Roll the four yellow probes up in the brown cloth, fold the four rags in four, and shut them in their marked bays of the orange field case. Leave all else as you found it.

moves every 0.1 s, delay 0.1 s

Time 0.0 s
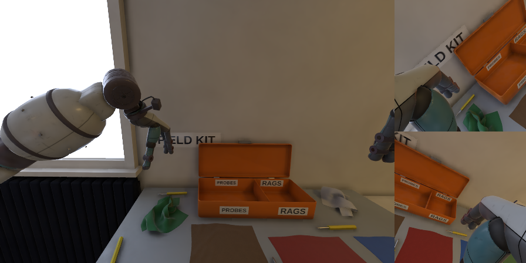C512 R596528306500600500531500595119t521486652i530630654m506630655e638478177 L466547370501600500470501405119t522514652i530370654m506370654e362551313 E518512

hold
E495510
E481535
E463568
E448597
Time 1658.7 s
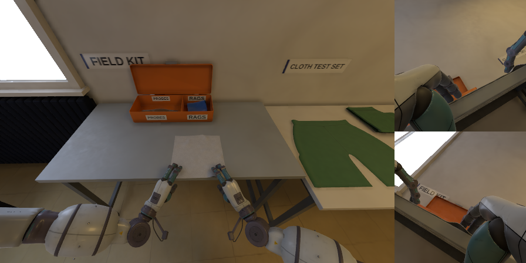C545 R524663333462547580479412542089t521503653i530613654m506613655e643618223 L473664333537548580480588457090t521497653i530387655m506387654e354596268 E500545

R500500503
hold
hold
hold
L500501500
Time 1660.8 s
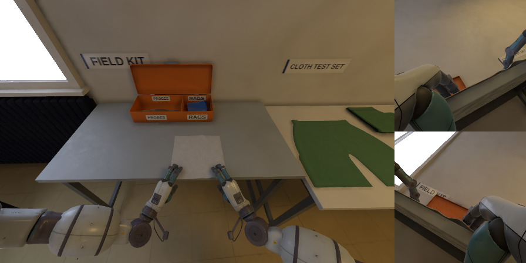C545 R525664332463547580479412542091t521503653i530615655m506615655e642618223 L473666332537547580480588457092t521497653i530384654m506385654e355598268 E500545

R500501494m500498500 L499503493i499507501
R501501493i500497500 L500503493m501506500
R501501493m501498500 L500503493
R501501494i500496500m501497500 L500503493i500508501
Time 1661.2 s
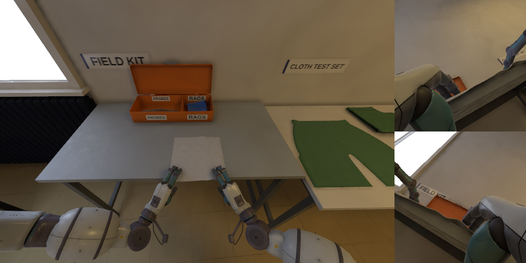C545 R525664330463547580479412542091t521503653i530615655m506614655e643618222 L473666330537547580480588457092t521497653i530384654m506385654e355598267 E500545

R501501494 L499503493m500507501
R501502494 L499503493i500509501
R501502494i500496500m500497500 L500503493m500507500
R501501494 L500504493i500509501
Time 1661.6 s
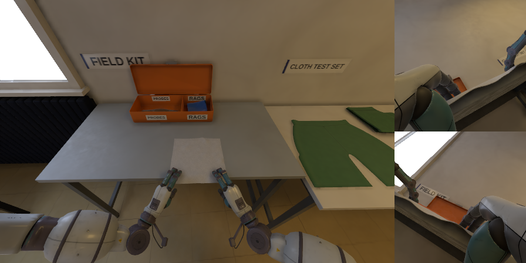C545 R525664328463547580479412542091t521503653i530614655m506614655e643617221 L473666328537547580480588458091t521497653i530386654m506386655e354599265 E500545

R501501494 L500504493
R501502494m499497500 L500503493
R500502494 L500503493
R500501496i500496501 L500504495i500509501m500507500
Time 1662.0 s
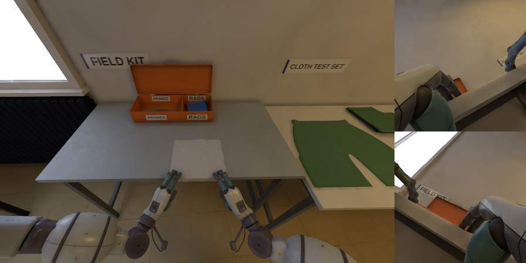C545 R526664325463547580479412542091t521503653i530614654m506614655e644616220 L473666325537547580481588458090t521497653i530386655m506387655e354599264 E500545

Ri500495501
hold
Li500509500m500506499
hold
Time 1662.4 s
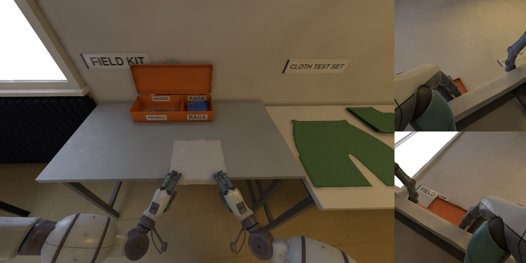C545 R525664324463547580479412542090t521503653i530614655m505614655e644616219 L473666324537546580481589458090t521497653i530386655m506387655e354599264 E500545

hold
Rm501497499
hold
hold
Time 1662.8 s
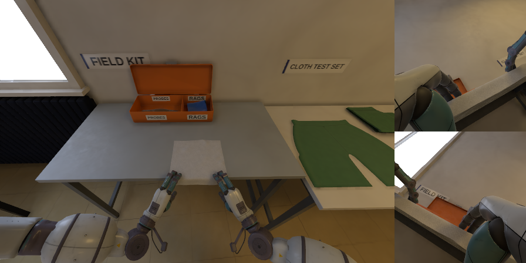C545 R525664324462547580479412542090t521503653i530613655m506613654e644616219 L473666324537546580481589458090t521497653i530387654m506387654e354599264 E500545

hold
Ri500495500 Lm500505500
Rm500498501
hold
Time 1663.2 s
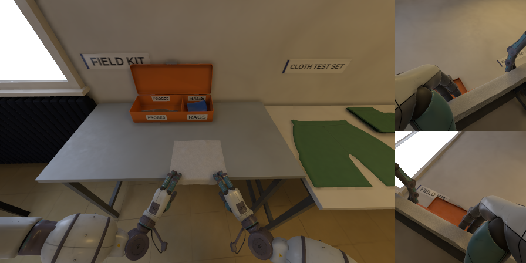C545 R525664324463547580479412542090t521503653i530613654m506613655e644616219 L473666324537546580481589458090t521497653i530387654m506387654e354599264 E500545

Rm499498501 Li500509501
hold
Lm500505501
Rm500498500
hold
Lm500505500
Ri500497500 Lt500499500i500506501m500503500
R501501502500500500500t500501500 L499503501500500500500t500497500i500504500m500502499
R501500503501500501500i500498501 L499501502t501493500i500506500
R501499505502500501500i500497501m500499500 L499500504501500500500t501488501i500510501m500505500
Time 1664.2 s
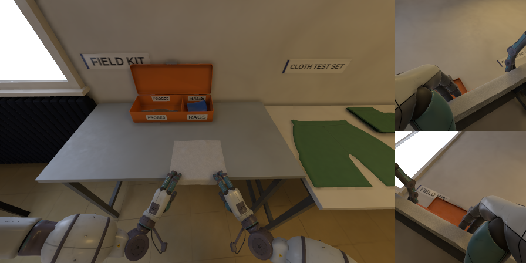C545 R526664324462547580479412542089t521503653i530613654m506613655e644616219 L473666324537546581481589458089t521496653i530386655m506387655e354599264 E500545

R501498505502500501500t500505500i500495500m500498499 L499499504501500500500t500501500i500501500m500501500
R501497505502500501500t500501500i500499500m500499500 L498499504502500499500i500501500m500501501
R501497504502500502500t500506500i500499500m500497500 L498498504502499499500t499505499
R501497504t500499500i500501500m500499500 L499497504502499499500m500501500
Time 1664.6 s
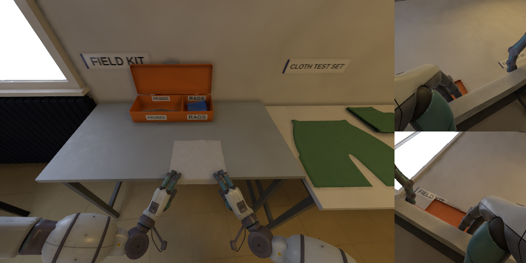C545 R526663326462544581480410539083t521506653i530609655m506611654e644616220 L473665325538544582481590460083t522493654i530389655m506389654e354599264 E500545

R501498503502500501500t500499500 L500496503502500499500i500501500
R501498503502501501500t500499500 L500497503502500499500m500501500
R501498503502501501500m500499500 L499497503502500499500t500499500m500501500
R501497504502500502500t500501500 L499497503502500499500i500501500
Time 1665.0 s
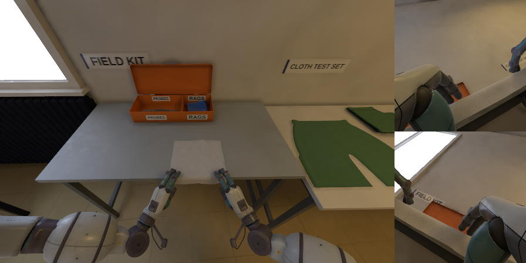C545 R526661327461541582482409537083t521506654i530610655m506610654e644617221 L472663327538541583483591463083t521494653i530390655m506390655e354600264 E500545

R501497504502500502500t500506500i500496500m500497500 L499497503502500499500t500498500m500501500
R500497504502500501500t500501500i500498500m500499500 L499498503502500499500t500497500i500502500
R501498504502500501500t500504500i500498500m500498500 L499497503502500499500t500498500m500501500
R501498504502500501500t500499500m500499500 L499497503502500499500t500498500
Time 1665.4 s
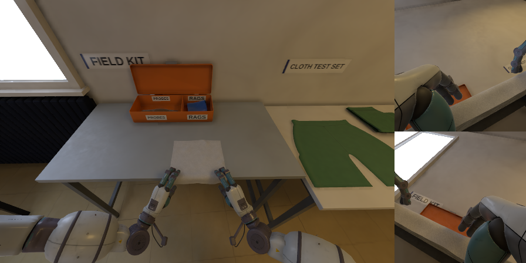C545 R526660329460538584484407534077t521510654i530608655m506608654e643617222 L472662328538538584484593466081t521492653i530391655m506391655e354600264 E500545

R501498503502500501500 L499497503502500499500t500493500i500504500m500503499
R501497503503500501500t500501500i500497500m500497500 L499498504503500499500t500497500i500503500m500503500
R501498503t500504500i500498500m500498500 L499498504503500499500t500497500i500505500m500505500
R501498503502500501500t500499500i500500499m500499500 L499498502t500496500i500505500m500505500
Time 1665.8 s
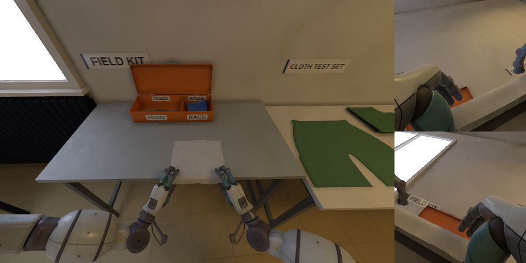C545 R527659330460534585485406531076t521510654i530607655m506606654e643618223 L472661330539535585485594469073t521487653i530395655m506394654e355600265 E500545

R501498503502500501500t500502500i500498500m500497500 L499498501i500505500m500505500
R501498500t500504500i500495500m500495500 L499497498t500496500i500505500m500505500e499497502
R500497497499500500500t500507500i500493500m500494500 L500497496499500500500t500496500i500505500m500505500
R500497494498500499500t500509500i500492500m500495500 L500497495498500501500t500496500i500505500m500505500
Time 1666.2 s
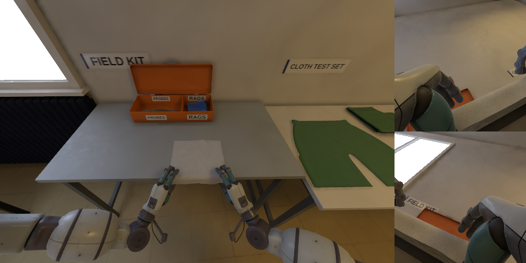C545 R527658331459532586486405529070t522512654i530603655m506603654e642618223 L471660330539533586486594470063t521483653i530401655m506400654e355599265 E500545

R500497494498500499500t500510500m500494500 L500498494498500501500t500496500i500505500m500505500
R500497494498500499500t500508500i500495500m500495500 L500498494498500501500t500496500i500505500m500505500
R500497495498500499500t500503500i500495500m500495500 L500498494498500501500t500496500i500505500m500505500
R500497495498500499500t500503500i500495500m500495500 L500497495498500501500i500505500m500505500
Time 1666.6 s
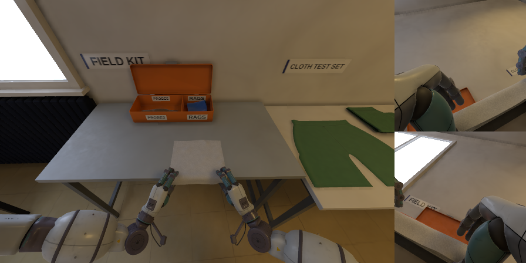C545 R527656329460535585485406532050t522524654i530594655m506595654e644616221 L471658328539536585485593467050t522478653i530408655m506407654e353598264 E500545

R501497495498500499500t500504500i500495500m500495500 L499498495498500501500t500496500i500505500m500505500
R501498496498500499500t500504500i500495500m500495500 L499498497498500501500t500496500i500504500m500505500
R500498497498500499500t500505500i500495500m500495500 L500498498498500501500t500496500i500504500m500505500
R499498498498500499500t500505500i500495500m500495500 L501497499498500501500t500496500i500503500
